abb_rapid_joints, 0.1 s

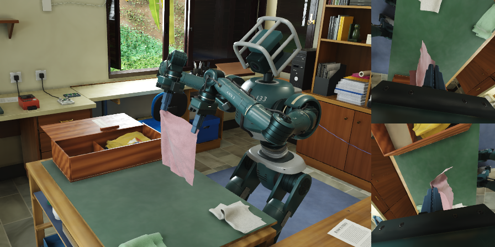R joints 109 43 -76 108 95 -103 -24, 450 -165 331, 31 1 -95, -95 0 -31, 2. L joints 96 25 -67 104 89 -102 1, 442 44 296, 26 -14 -96, 95 22 22, 2. Torso joints 349. Base. Camera 1230 1089 764, -55 -77 -32, -82 57 3
T_ROB_R: MoveAbsJ [108.8,42.5,-75.7,107.7,95.2,-103.2,-24.0], vmax, fine, tool0;
T_ROB_R: g_MoveTo 1.5;
T_ROB_L: MoveAbsJ [96.4,25.0,-67.2,104.3,88.7,-102.4,0.7], vmax, fine, tool0;
T_ROB_L: g_MoveTo 1.7;
Set_torso [348.6];
Set_base [0.0,0.0,0.0];

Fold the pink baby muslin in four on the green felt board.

T_ROB_R: MoveAbsJ [108.1,43.2,-75.9,110.7,96.5,-103.3,-21.5], vmax, fine, tool0;
T_ROB_R: g_MoveTo 1.2;
T_ROB_L: MoveAbsJ [102.1,23.9,-72.0,103.8,92.8,-104.0,-4.0], vmax, fine, tool0;
T_ROB_L: g_MoveTo 0.2;
Set_base [0.0,-0.2,0.0];
